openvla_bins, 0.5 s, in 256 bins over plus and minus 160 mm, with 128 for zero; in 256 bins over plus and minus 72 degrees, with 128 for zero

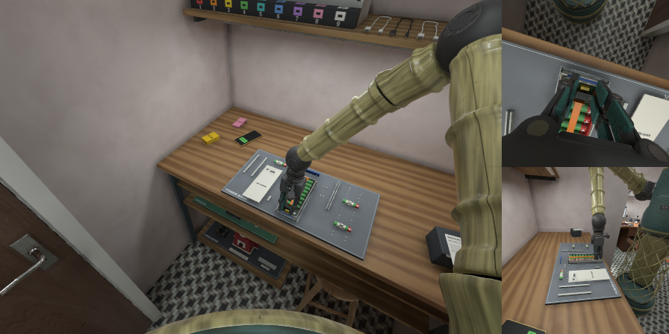R 146 152 914, -5 78 62, -86 -35 37, 30. Base. Camera 797, 0 -72 -69

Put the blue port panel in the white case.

147 87 131 129 148 146 68 128 128 128
